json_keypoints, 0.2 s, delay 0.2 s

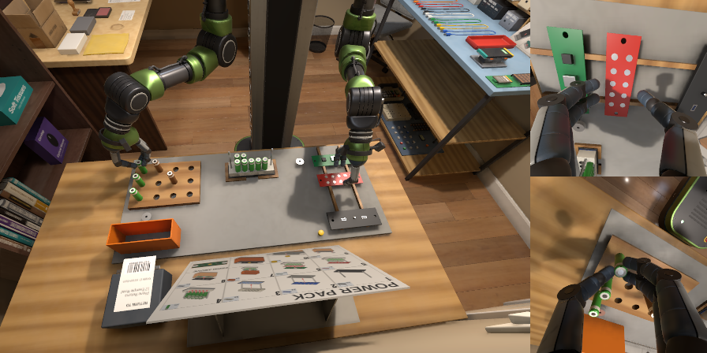R 418 -518 77, 0 0 -100, -55 84 0, 10, tips 0 -13 145, 12 14 146, -12 12 146. L 507 123 63, -2 -1 -100, 100 0 -2, 52, tips 0 35 146, 12 -34 147, -12 -34 147. Base. Camera 900 -199 688, -54 9 -84, 12 99 3
{"right": {"points": [417.6, -517.5, 196.8, 425.9, -530.2, 76.8, 409.7, -505.5, 76.8], "thumb": [0.0, -13.4, 145.5], "index": [11.5, 14.0, 146.3], "middle": [-11.5, 12.5, 146.4]}, "left": {"points": [509.2, 123.3, 182.7, 542.8, 122.5, 62.0, 470.5, 122.6, 63.5], "thumb": [0.0, 35.3, 145.7], "index": [11.5, -34.2, 147.0], "middle": [-11.5, -34.1, 147.1]}, "base": [0.0, 0.0, 0.000]}

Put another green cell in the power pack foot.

{"right": {"points": [417.5, -517.0, 252.6, 423.1, -525.6, 132.6, 412.2, -508.9, 132.6], "thumb": [0.0, -6.8, 143.7], "index": [11.5, 9.2, 145.2], "middle": [-11.5, 8.0, 144.6]}, "left": {"points": [509.2, 123.4, 182.7, 542.5, 122.5, 62.0, 470.7, 122.6, 63.5], "thumb": [0.0, 35.8, 145.7], "index": [11.5, -34.7, 147.1], "middle": [-11.5, -34.6, 147.1]}, "base": [0.2, -0.2, 0.000]}
